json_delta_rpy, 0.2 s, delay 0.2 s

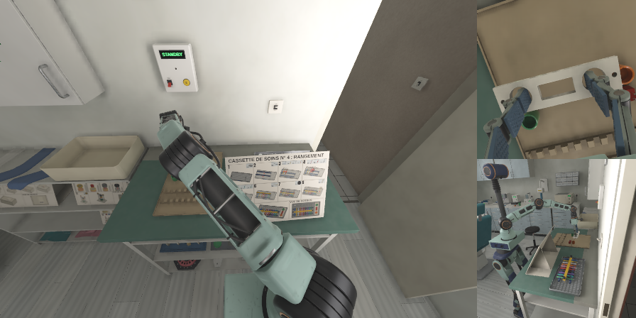R 623 382 77, 13 0 -99, -1 -100 0, 85. Base. Camera 2 132 681, 72 -3 -69, -4 -100 0

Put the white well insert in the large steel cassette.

{"arm": {"position": {"x": 2.9, "y": -53.2, "z": 5.8}, "rotation": {"roll": 0.4, "pitch": 0.3, "yaw": -5.4}, "grip": 0.54}}
